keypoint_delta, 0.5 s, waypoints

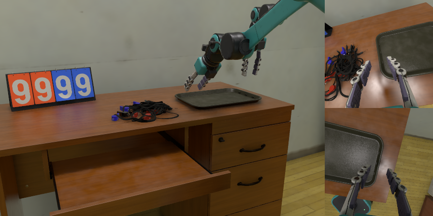R 407 240 1427, -7 98 16, 92 0 40, 50. L 127 264 1223, -28 71 65, 92 1 40, 50. Camera 481, 0 28 96, 100 1 0

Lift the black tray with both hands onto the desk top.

R501476497 L506482487500500499500500499
